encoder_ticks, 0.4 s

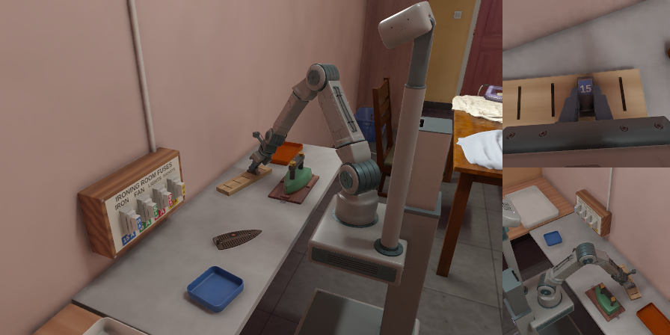R joints 39 33 16 119 25 -5 143, 579 -223 51, 55 -16 -82, -28 -96 0, 19. Torso joints 464. Base. Camera -116 1206 816, 40 -81 -43, -90 -43 -2
2487,2418,2232,3397,2334,1988,3677,19,464,0,0,2048

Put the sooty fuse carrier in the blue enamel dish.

2445,2359,2183,3393,2359,2050,3676,0,464,0,0,2048
